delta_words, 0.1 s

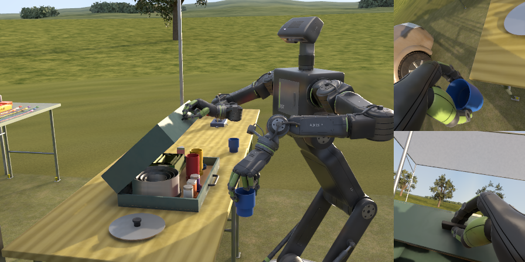R -49 352 1672, -81 44 -40, -54 -82 20, 2, tips 16 39 123, 23 57 125, 9 57 125, -10 43 56, -22 42 51. L 135 475 1111, 0 100 0, 87 0 50, 54, tips 15 -14 124, 24 -83 126, 6 -84 125, -10 -43 56, -22 -42 51. Base. Camera 668, 0 24 97, 100 2 0

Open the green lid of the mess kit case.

R left 43 up 32 away 9 tipnear 2 cw 1 tipright 6 close 2t502524489i497486494m497487493r500500500l500500500 L right 0 close 15t501484498i499508499m500508499r500501500l501500500 B500500500
